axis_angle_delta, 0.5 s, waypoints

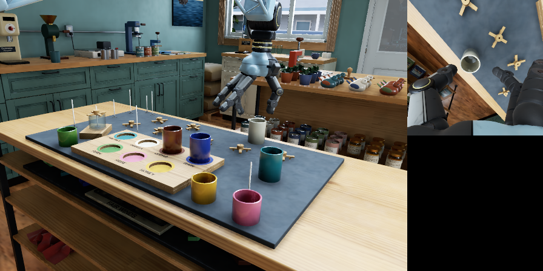R 889 -214 131, -2 1 -100, -79 62 2, 80, tips 0 -53 175, 30 122 159, 0 50 178, -30 124 157. Camera -6 -642 365, 77 54 -32, 58 -81 3

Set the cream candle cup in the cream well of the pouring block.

position: 1.0 -0.4 -1.0; rotation: -0.80 -0.60 0.00 1.2; gripper: 8.0; thumb: 0.0 0.0 0.0; index: 0.0 0.3 -0.3; middle: 0.0 0.0 0.0; ring: 0.0 0.0 0.0
